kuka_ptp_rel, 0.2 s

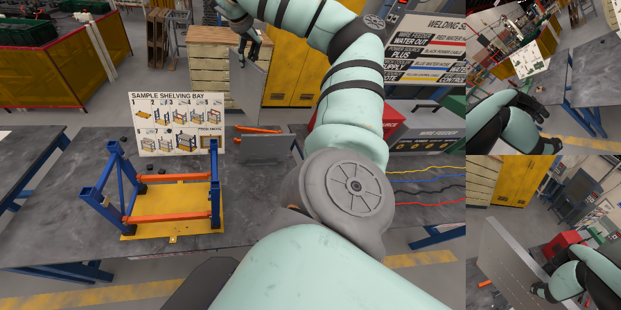R joints 106 96 -86 90 -165 149 -123, 433 -539 1196, 11 3 -99, -32 -95 -6, 0, tips 12 31 104, 17 44 105, 5 42 104. L joints 28 60 23 114 114 -131 68, 439 405 1122, 0 -11 -99, -100 3 0, 34, tips 13 -16 104, 18 -62 105, 3 -63 105. Torso joints 277. Base. Head -49 45. Camera 93 -63 1403, 40 -54 -74, -75 -65 7

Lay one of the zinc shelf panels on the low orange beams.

R: PTP_REL {A1 7.82, A2 -4.51, A3 -9.43, A4 -3.70, A5 0.10, A6 4.96, A7 3.18}
L: GRIP(33.4)
